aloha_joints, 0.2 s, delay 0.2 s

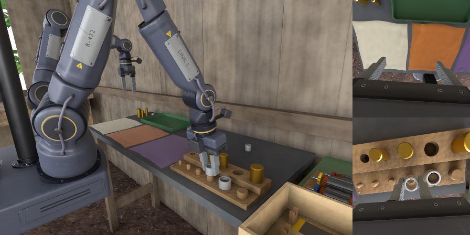R joints 22 22 -8 118 -25 23 -8, 387 -372 51, 17 0 -98, 0 -100 0, 29. L joints 4 20 -3 85 -20 73 -1, 478 321 233, 0 0 -100, 0 -100 0, 110. Torso joints 501. Base. Camera -17 -752 359, 58 77 -26, 79 -62 -6
[0.062, 0.356, -0.053, 1.485, -0.345, 1.278, -0.014, 1.00, 0.380, 0.377, -0.132, 2.066, -0.435, 0.410, -0.147, 0.26, 0.501, 0.000, 0.000, 0.000]

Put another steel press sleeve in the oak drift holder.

[0.062, 0.356, -0.053, 1.485, -0.345, 1.278, -0.014, 1.00, 0.375, 0.399, -0.141, 2.069, -0.443, 0.385, -0.136, 0.22, 0.501, 0.000, 0.000, 0.000]
